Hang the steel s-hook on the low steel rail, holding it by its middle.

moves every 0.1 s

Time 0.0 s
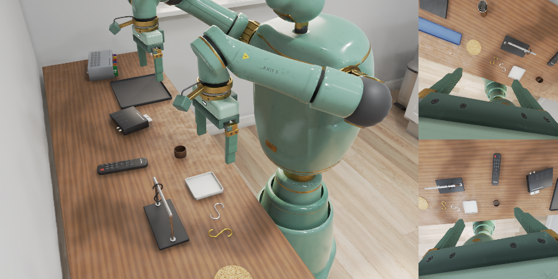C535 R455618508500600500448500585110e467578578 L502620419500600500448500586110e571584406

L501499500500500500497
L501502502500501501500
R501499501 L500506504500504501491
L500513507501508502500
L500520511501513504492
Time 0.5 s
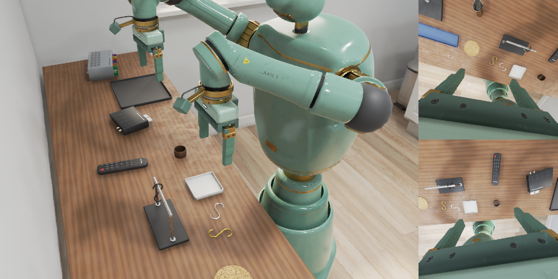C535 R455618508500600500448500585110e467578578 L502624421498600501455498590092e572587404

L500525514502516505500
L500528515502517505492
R500500500 L500529516502518505500
L500529517502518505491
L500529517502518505500
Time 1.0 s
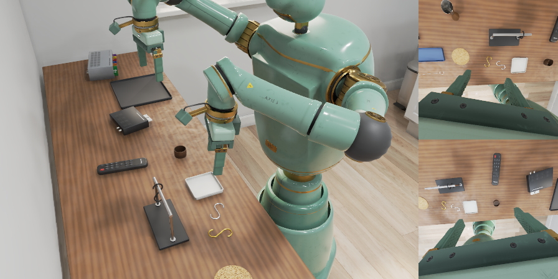C535 R455618508500600500448500586110e467578578 L502639429490599506487493599075e573599400

L501529516502518505492
L501529516502518505500
L500529516502518506492
L500529517502518506500
L501529517502518505491
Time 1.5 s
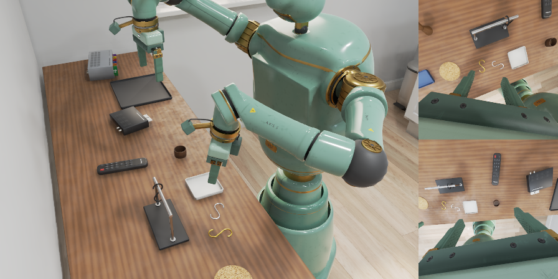C535 R455618508500600500448500585110e467578578 L501655438483598514521490597050e574613397

L501529517502518505500
L501529517502518505492
L501528516502517505500
L501529517502518505492
L501528517502518506500
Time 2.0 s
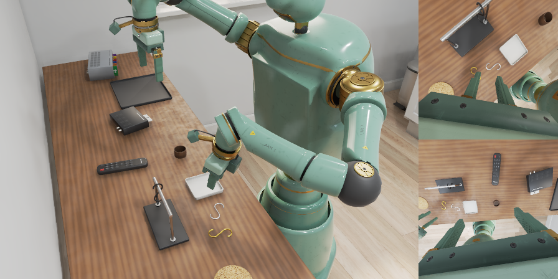C535 R455618508500600500448500586110e467578578 L501671447481595523552490585034e574627397

L501529517502518506492e502529505
L501528516501517505500e501529506
L501529516501517505488e501526506
L501529517502518505500
L501530517502518505500
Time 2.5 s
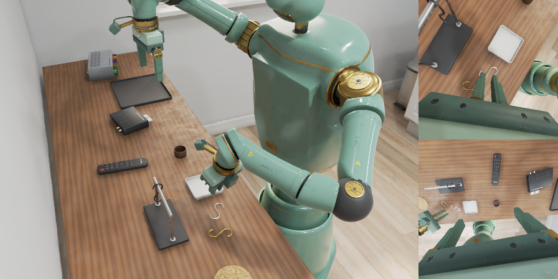C535 R455618508500600500448500586110e467578578 L502686455481593532578494563014e575641400

L501530515502517506500
L502532514502517506500
L502529512501514504500
L501521508501509503500
L500512504500505502500
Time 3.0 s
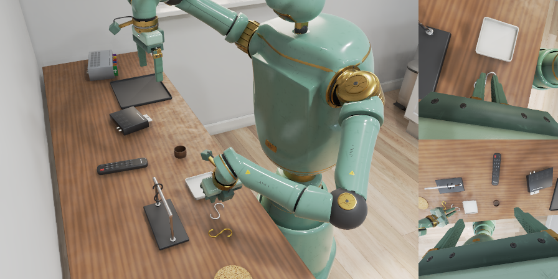C535 R455618508500600500448500586110e467578578 L502701461482590539591499542014e575652405

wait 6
L501499500
hold
hold
hold
L500502501
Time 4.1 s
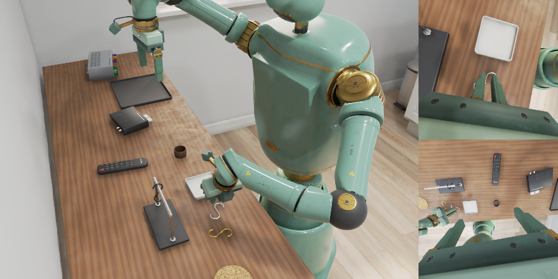C535 R455618508500600500448500586110e467578578 L502701461482591538591500542014e576652405

L500506501
L499511501
L499514500
L499514500
L500512501
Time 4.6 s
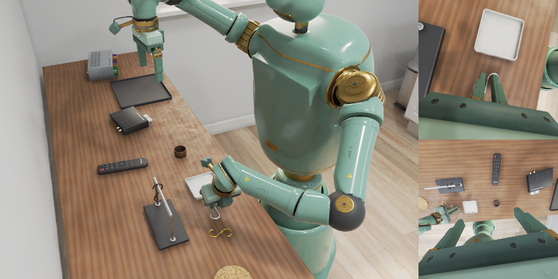C535 R455618508500600500448500586110e467578578 L501707461483591539591500542014e576655407

L500509501
L500505500500500500500
hold
hold
L501500500500500500486
hold
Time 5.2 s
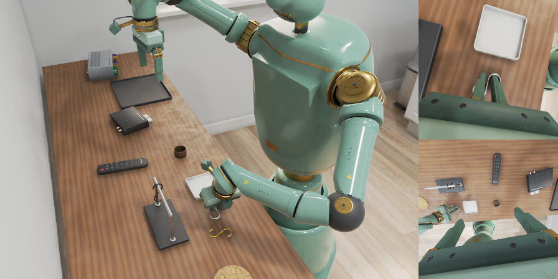C535 R455618508500600500448500586110e467578578 L501709462483591539591500542012e576657407

hold
hold
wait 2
L500495500500500500504
L499488500498500500500
L497478498494500501500
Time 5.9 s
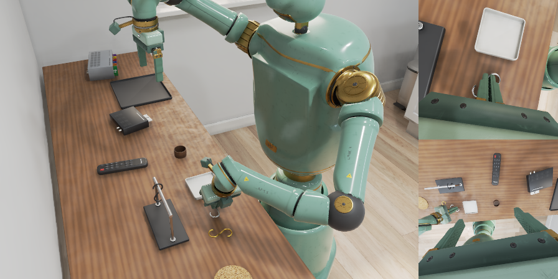C535 R455618508500600500448500586110e467578578 L501706461483591537591501542003e575655407

L495473496490501502500
L493476494486501503500
L492482493483501504500
L491488492482501504500
L490490491481502505500
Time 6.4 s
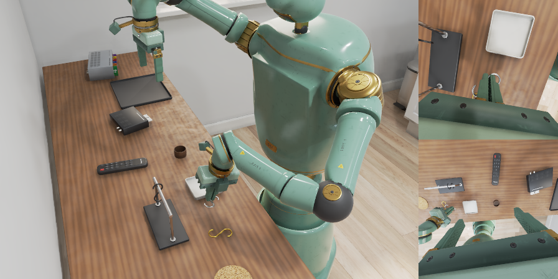C535 R455618508500600500448500586110e467578578 L498697458478597514591515538003e567647406

L490491491481502505500
L490491492480501504500
L490491492480501504500
L490490492480501505500
L491490492481501505500
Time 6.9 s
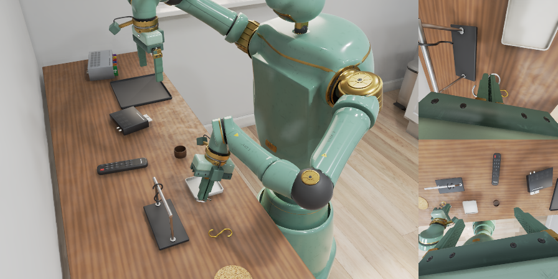C535 R455618508500600500448500586110e467578578 L492692453471593480590534527003e556641409

R501499500 L491491492481501504500
L490492492480501504500
L489492492480501504500
L489492492480502505500
L490493492481502505500
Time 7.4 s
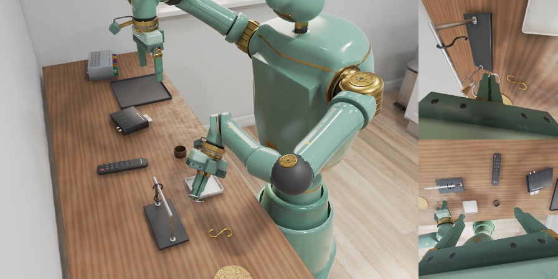C535 R455618508500600500448500586110e467577578 L486687448463576447587548507003e546637415

L490493492481501504500
L489492493480501504500
L489492493480501505500e486500516
L489493493481501505500
L487496492482502504500
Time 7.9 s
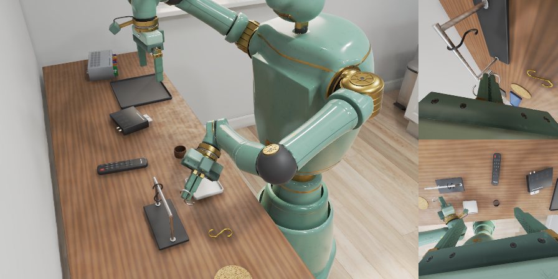C535 R455618508500600500448500586110e467577578 L480684444457550425584553487003e538636423

L484499492483502504500
L486502493487501503500
L490503495492501502500
L495501498
L499500500
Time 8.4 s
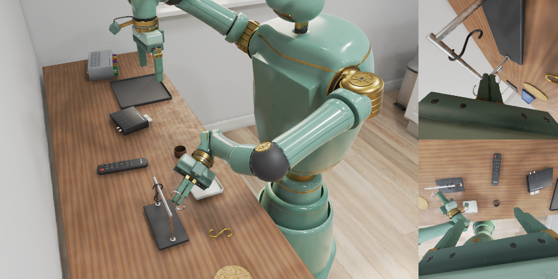C535 R455618508500600500448500585110e467578578 L474685441454536419581553477003e535638428

L500499500500500500500
L501500500
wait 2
L499500500
L497501499
L495502498
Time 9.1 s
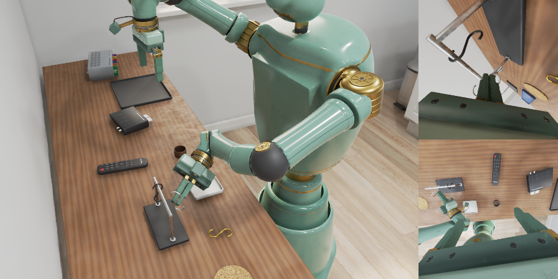C535 R455618508500600500448500586110e467578578 L474685441454535419582553477003e535638428

L493502497
L492502497
L492503497
L493503497
L495503497
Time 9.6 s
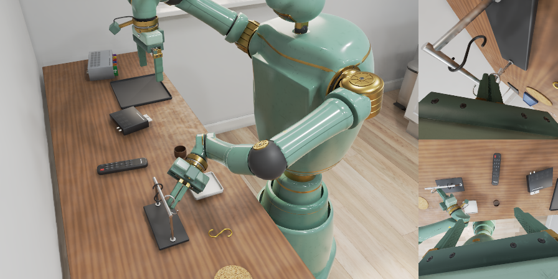C535 R455618508500600500448500586110e467578578 L470687439454535418582553477003e534637430

L496503499
L497503499
L497504499
L498506499
L499506500
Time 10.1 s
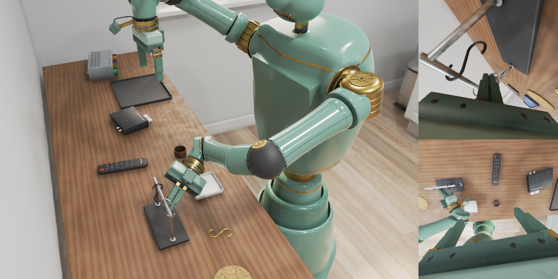C535 R455618508500600500448500586110e467578578 L468689438454535419582553477003e533638431

L500506500
L500505500
hold
L500501500
hold
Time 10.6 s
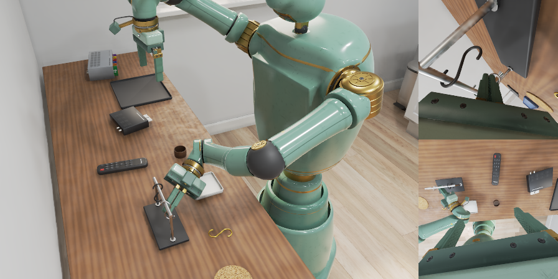C535 R455618508500600500448500586110e467577578 L467691438454535419581553477003e533639432

L501501500
hold
L501501500501500500513
hold
hold
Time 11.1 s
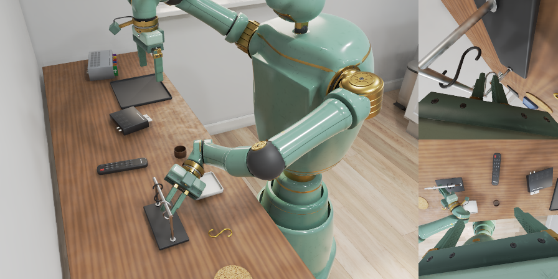C535 R455618508500600500448500586110e467578578 L467691438454535419581553477016e533639431

hold
hold
L502499502
L504497505
L508493511
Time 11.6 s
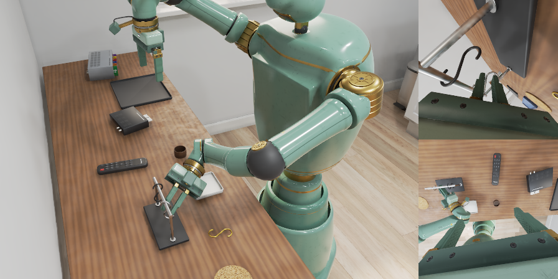C535 R455618508500600500448500586110e467578578 L468691439454536419581554477016e533639431

L513489517
L521484523e496496504
L527480527e486474510
L530477530e476447523
L530478528499499499540e474432536
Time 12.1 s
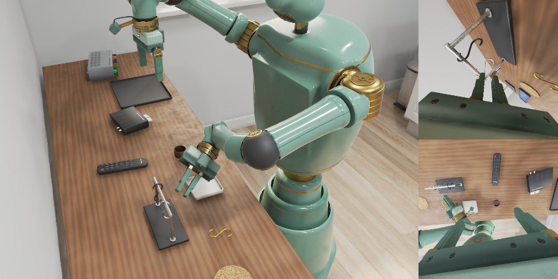C535 R455618508500600500448500586110e467578578 L478684450453536419581554477016e528630436

L525482520499498499540e481441537
L518488511499498499536e489461530
L509494505e495480517
hold
hold
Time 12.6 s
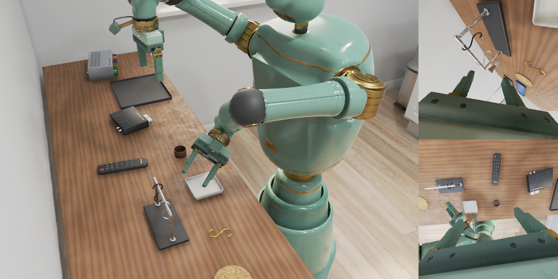C535 R455618508500600500448500585110e467578578 L486677458454535419582553477060e523612447

hold
hold
hold
hold
hold
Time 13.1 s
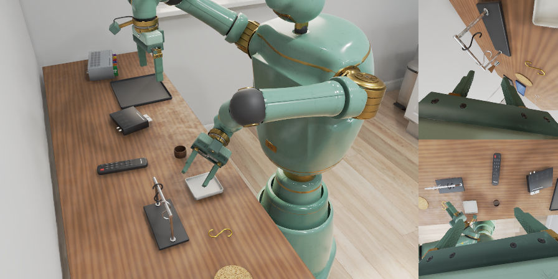C535 R455618508500600500448500585110e467578578 L486677458454535418582553477060e523612447

hold
hold
hold
hold
hold
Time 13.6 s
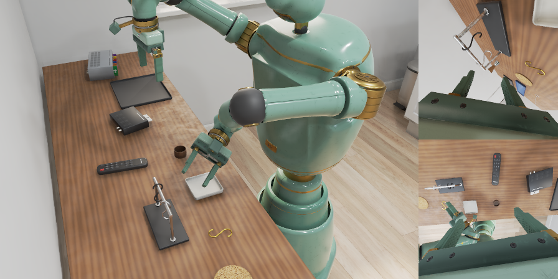C535 R455618508500600500448500585110e467578578 L486677458454535418582553477060e523612448

done
